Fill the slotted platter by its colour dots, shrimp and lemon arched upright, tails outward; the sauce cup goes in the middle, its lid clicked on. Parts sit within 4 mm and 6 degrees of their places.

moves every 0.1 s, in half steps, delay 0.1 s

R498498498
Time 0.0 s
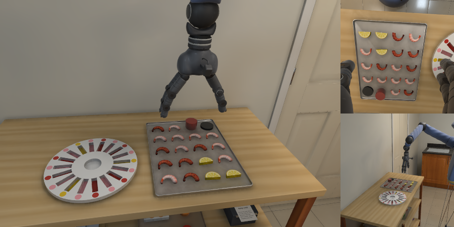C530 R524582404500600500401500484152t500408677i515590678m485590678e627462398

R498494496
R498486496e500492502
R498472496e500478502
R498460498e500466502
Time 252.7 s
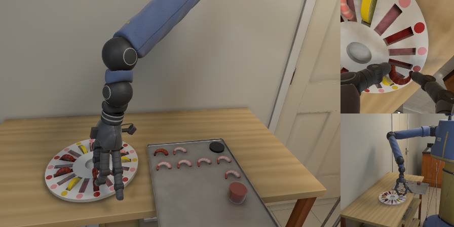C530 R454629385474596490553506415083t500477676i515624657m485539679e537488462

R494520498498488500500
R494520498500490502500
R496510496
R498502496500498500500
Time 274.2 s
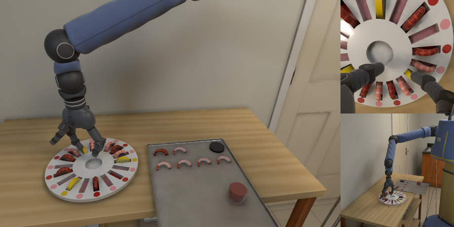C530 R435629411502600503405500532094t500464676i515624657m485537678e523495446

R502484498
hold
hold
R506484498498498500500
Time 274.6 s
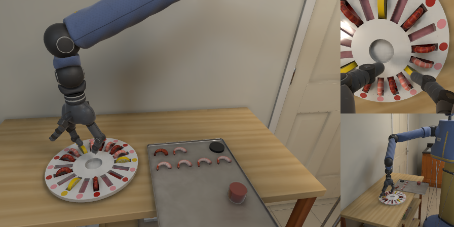C530 R435627411502600503405501532094t500464676i515624657m485537678e523494446

R516470496494496504500
R540466499484490508500e551476565
R564470497474484512500e581480591
R576478497466480514500e605500603
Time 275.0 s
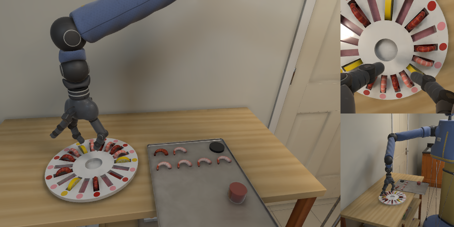C530 R438623411499600498404499528094t500464676i515624657m485537678e529490454

R582490497462478514500e615522597
R586500495460476513500e617534587
R596506495452472513500e629544584
R610512495444468511500e629552572
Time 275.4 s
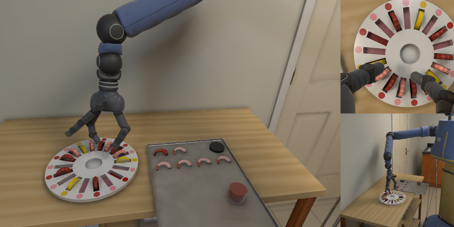C530 R458621410491594468401494510094t500464676i515624657m485537678e560494479

R618514495438466509500e613554553
R622516496436466505500e590554535
R618522495438466501500e554554513
R612528493440466499500e514552494
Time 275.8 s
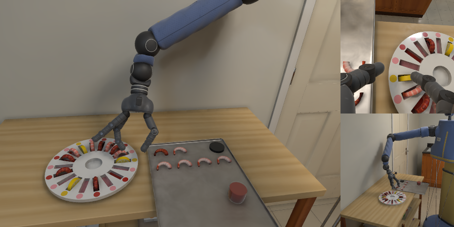C530 R480623408497575434401489492094t500464676i515624657m485537678e577501487

R592534491448472495500e482548480
R572540493460478493500
R542534495476486496500
R518526496
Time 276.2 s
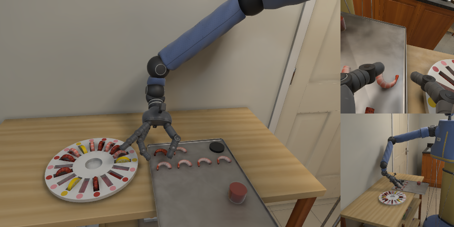C530 R502631407515545412404484476094t500464676i515624657m485537678e576512484

R506512496
R504502498
R502498498500500500500
hold
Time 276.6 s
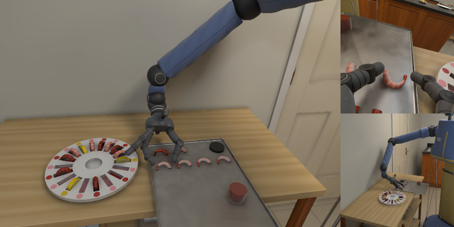C530 R503633406516543411404484475094t500464676i515624657m485537678e576513484

hold
hold
hold
R500498496
hold
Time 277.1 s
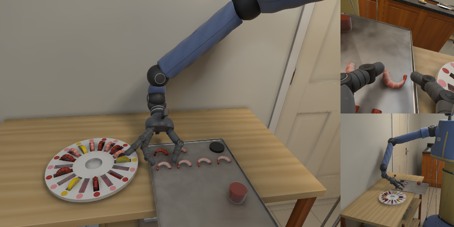C530 R503633406516542411404484475094t500464676i515624657m485537678e575514483

hold
hold
R502500498500494500500
R504502498500488500500
R500504496500490500500
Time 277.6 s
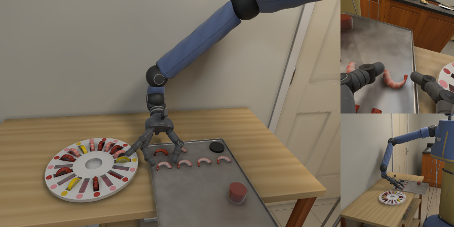C530 R503634406518542411405484473094t500464676i515624657m485537678e574513483

R500506496
R502508498
R504508498
R506508498
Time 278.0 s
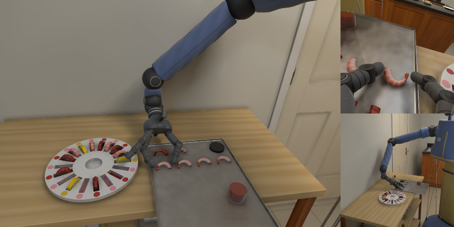C530 R503636407521542412406484470094t500464676i515624657m485537678e569513480

R508504498
R510502498
R510502498
R508502498
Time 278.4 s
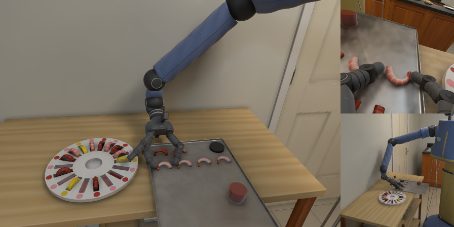C530 R505637407521542412406484470094t500464676i515624657m485537678e570514480

R504502498
hold
hold
Rt500506500m500502500
Rt500505501m500495500
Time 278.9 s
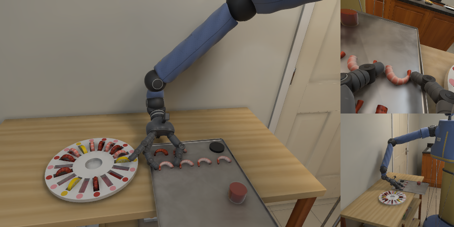C530 R505638407521542412406484470093t500466676i515624657m485537678e570514480

Rt500505500
Rt500506500m500496500
Rt500507499m500495500
Rt500508499m500494500
